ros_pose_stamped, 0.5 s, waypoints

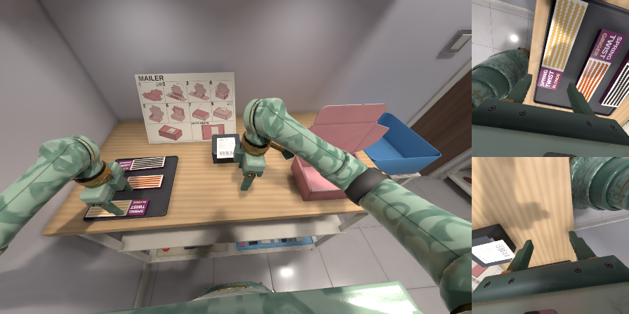R 411 -51 141, -1 19 -98, -100 2 1, 70. L 393 325 78, -1 0 -100, 100 0 -1, 70. Base. Head -5 49. Camera 136 -6 543, 66 -5 -75, -8 -100 0
right_pose: {position: {x: 0.4114, y: -0.0514, z: 0.1407}, orientation: {x: -0.697, y: 0.711, z: 0.069, w: 0.064}}
right_gripper: {position: 0.0704}
left_pose: {position: {x: 0.3934, y: 0.3254, z: 0.0783}, orientation: {x: -0.707, y: -0.707, z: 0.004, w: 0.001}}
left_gripper: {position: 0.0700}
base: {forward: 0.0000, left: 0.0000, turn_left: 0.000}
head: {pan: -0.081, tilt: 0.851}

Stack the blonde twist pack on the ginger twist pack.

left_pose: {position: {x: 0.3983, y: 0.3748, z: 0.0306}, orientation: {x: -0.718, y: -0.696, z: 0.003, w: 0.004}}
left_gripper: {position: 0.0660}
base: {forward: 0.0000, left: 0.0001, turn_left: 0.000}
